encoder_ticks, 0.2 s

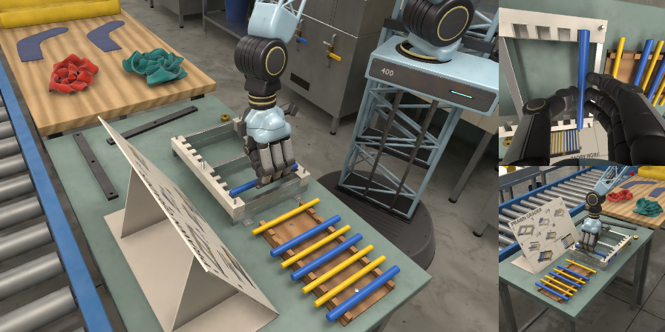R joints 38 40 23 112 -9 32 -82, 647 -156 846, 5 17 -99, 32 93 17, 9, tips 0 -17 175, 30 15 178, 0 15 177, -30 15 177. Torso joints 482. Base. Camera 1230 182 1415, -65 -43 -63, -59 81 5
2479,2498,2315,3324,1943,2407,1112,9,0,-17,175,30,15,178,0,15,177,-30,15,177,482,0,0,2048

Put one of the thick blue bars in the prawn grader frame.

2476,2507,2311,3325,1940,2398,1114,0,0,-8,172,30,11,176,0,11,176,-30,11,176,482,0,0,2048
